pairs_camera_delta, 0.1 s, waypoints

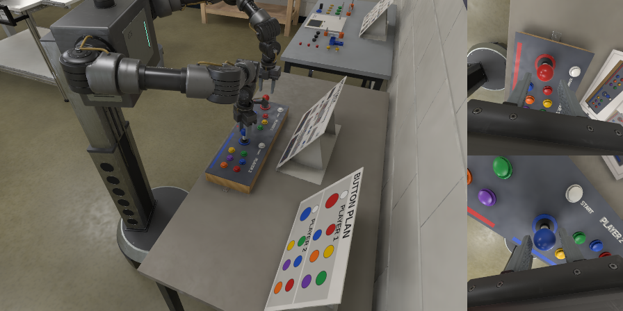R 46 -100 1230, 1 71 70, 50 61 -62, 46. L 157 -315 1380, 1 71 70, 93 25 -27, 46. Base. Camera 907, -1 -71 -70

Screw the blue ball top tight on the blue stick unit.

R: position x=+1 y=-2 z=-1 rotation rx=-0.3 ry=-25.1 rz=-24.9 | L: position x=+0 y=+1 z=+0 rotation rx=+0.0 ry=-0.3 rz=-0.2 | base forward=+0 left=+0 turn_left=+0.0
